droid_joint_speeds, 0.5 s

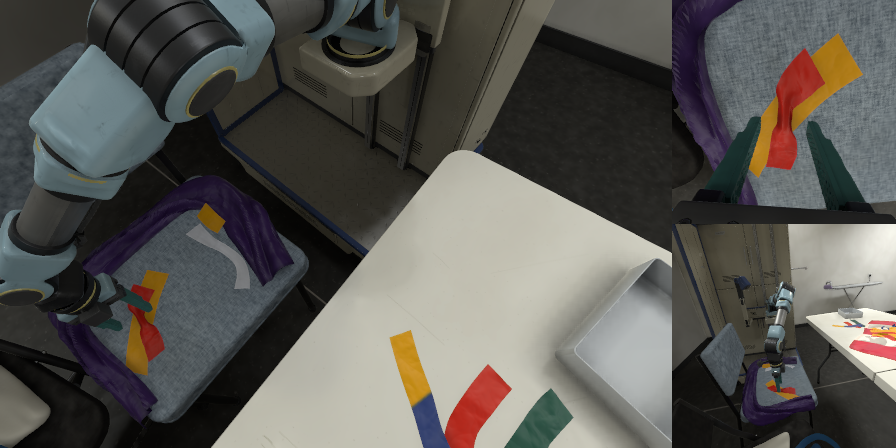R joints 73 67 -33 74 41 50 76, 147 -787 450, 0 -2 -100, 21 98 -2, 50. Torso joints 347. Camera 557 -605 1085, -34 31 -89, 74 67 -5

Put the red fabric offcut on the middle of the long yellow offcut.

[-0.05, -0.23, -0.09, 0.05, -0.10, 0.18, 0.05, 0.38, 0.000]
